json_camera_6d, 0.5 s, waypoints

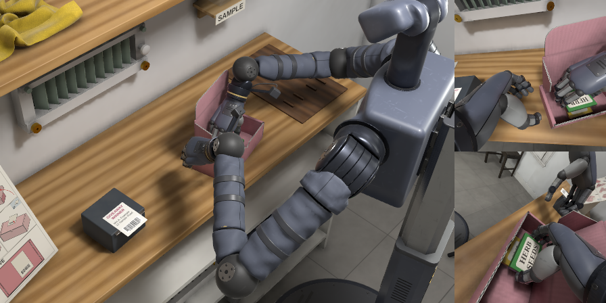R 5 -18 1947, -6 72 69, -45 60 -66, 79, tips 16 0 125, 21 93 125, 4 94 125, -13 93 122, -27 89 109. L -53 13 1817, 17 34 93, 92 28 -28, 47, tips 15 -16 124, 21 -78 125, 4 -78 125, -13 -78 122, -27 -80 109. Base. Camera 2268, 5 -71 -70
{"right": {"position": [0.005, -0.018, 1.947], "rotation": [0.890, 0.353, -0.290, -0.453, 0.601, -0.659], "gripper": 0.079, "thumb": [0.016, 0.000, 0.125], "index": [0.021, 0.093, 0.125], "middle": [0.004, 0.094, 0.125], "ring": [-0.013, 0.093, 0.122], "little": [-0.027, 0.089, 0.109]}, "left": {"position": [-0.053, 0.013, 1.817], "rotation": [0.352, -0.899, 0.260, 0.919, 0.281, -0.276], "gripper": 0.047, "thumb": [0.015, -0.016, 0.124], "index": [0.021, -0.078, 0.125], "middle": [0.004, -0.078, 0.125], "ring": [-0.013, -0.078, 0.122], "little": [-0.027, -0.080, 0.109]}, "base": [0.000, 0.000, 0.000]}

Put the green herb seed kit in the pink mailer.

{"right": {"position": [0.005, -0.013, 1.952], "rotation": [0.889, 0.354, -0.290, -0.454, 0.603, -0.656], "gripper": 0.079, "thumb": [0.016, -0.002, 0.125], "index": [0.021, 0.093, 0.125], "middle": [0.004, 0.094, 0.125], "ring": [-0.013, 0.093, 0.122], "little": [-0.028, 0.090, 0.109]}, "left": {"position": [-0.053, 0.013, 1.817], "rotation": [0.353, -0.899, 0.260, 0.919, 0.281, -0.276], "gripper": 0.047, "thumb": [0.015, -0.016, 0.124], "index": [0.021, -0.078, 0.125], "middle": [0.004, -0.077, 0.125], "ring": [-0.013, -0.078, 0.122], "little": [-0.027, -0.080, 0.109]}, "base": [0.000, 0.000, 0.000]}
